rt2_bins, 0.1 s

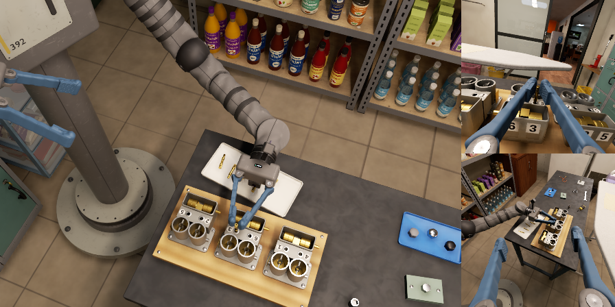R 425 -88 1215, 57 62 -54, 80 -57 19, 124. L 707 62 925, 42 -91 0, -91 -42 0, 6. Camera 962 -204 1855, -36 35 -86, 70 72 0

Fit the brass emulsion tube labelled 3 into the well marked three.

0 128 128 128 128 128 128 0 128 128 127 128 128 128 241
